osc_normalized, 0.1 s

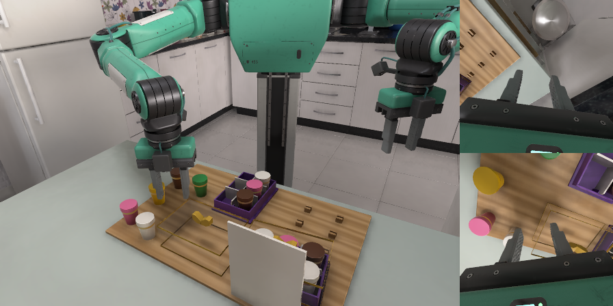R 712 -186 97, 1 1 -100, -15 99 0, 45. L 585 280 170, 1 0 -100, -34 94 0, 45. Base. Camera 1206 45 469, -86 -18 -47, -18 98 -4

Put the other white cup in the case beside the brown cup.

[0.073, -0.087, -0.016, 0.000, 0.000, 0.000, 0.18, 0.000, 0.000, 0.000, 0.000, 0.000, 0.000, 0.19, 0.000, 0.000, 0.000]
